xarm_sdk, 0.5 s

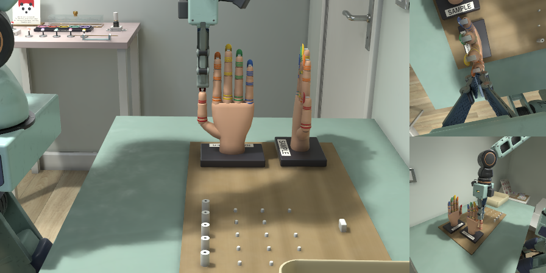R 364 332 195, 0 0 -100, 7 -100 0, 2. Base. Camera 456 -952 546, -6 93 -35, 100 7 0
arm.set_servo_cartesian([363.6, 331.8, 194.6, -179.9, 0.1, 4.3])
arm.set_gripper_position(14)
base.move(0.0, 0.0, 0.0)

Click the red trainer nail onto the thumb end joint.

arm.set_servo_cartesian([363.5, 331.8, 186.0, -179.9, 0.1, 4.3])
arm.set_gripper_position(0)
base.move(0.0, -0.1, 0.0)
